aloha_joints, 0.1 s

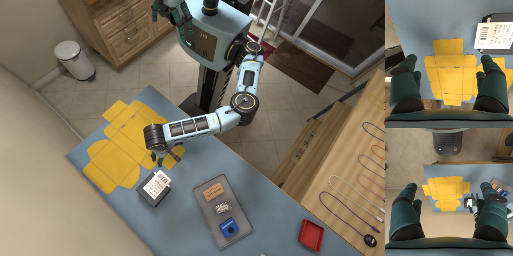R joints 156 8 -98 75 154 -108 -17, 285 18 542, 0 0 -100, 0 100 0, 112, tips 19 -66 131, 19 66 131, -19 66 131, -19 -66 131. L joints 100 33 -101 69 -78 93 34, 559 219 204, -10 2 -99, 99 -2 -10, 112, tips 19 66 131, 19 -66 131, -19 -66 131, -19 66 131. Torso joints 728. Base. Camera 656 412 963, -31 -23 -93, -66 75 3
[1.738, 0.580, -1.757, 1.202, -1.369, 1.629, 0.590, 1.00, 0.019, 0.066, 0.131, 0.019, -0.066, 0.131, -0.019, -0.066, 0.131, -0.019, 0.066, 0.131, 2.721, 0.144, -1.707, 1.306, 2.680, -1.885, -0.302, 1.00, 0.019, -0.066, 0.131, 0.019, 0.066, 0.131, -0.019, 0.066, 0.131, -0.019, -0.066, 0.131, 0.728, 0.000, 0.000, 0.000]

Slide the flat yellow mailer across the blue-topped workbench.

[1.690, 0.578, -1.731, 1.215, -1.381, 1.594, 0.686, 1.00, 0.019, 0.066, 0.131, 0.019, -0.066, 0.131, -0.019, -0.066, 0.131, -0.019, 0.066, 0.131, 2.721, 0.144, -1.707, 1.307, 2.681, -1.884, -0.301, 1.00, 0.019, -0.066, 0.131, 0.019, 0.066, 0.131, -0.019, 0.066, 0.131, -0.019, -0.066, 0.131, 0.728, 0.000, 0.000, 0.000]
